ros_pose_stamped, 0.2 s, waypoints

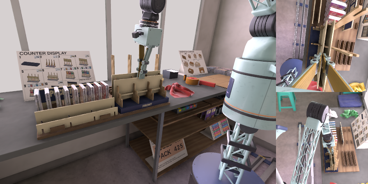R 590 320 179, 15 -8 -99, 86 -49 17, 4. Base. Camera 258 1009 354, 42 -84 -34, -89 -46 4
pose: {position: {x: 0.5903, y: 0.3199, z: 0.1794}, orientation: {x: 0.861, y: 0.501, z: 0.044, w: 0.073}}
gripper: {position: 0.0042}
base: {forward: 0.0000, left: 0.0000, turn_left: 0.000}

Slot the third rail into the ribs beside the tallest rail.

pose: {position: {x: 0.5903, y: 0.3199, z: 0.1734}, orientation: {x: 0.857, y: 0.499, z: 0.063, w: 0.110}}
gripper: {position: 0.0000}
base: {forward: -0.0001, left: -0.0002, turn_left: -0.001}
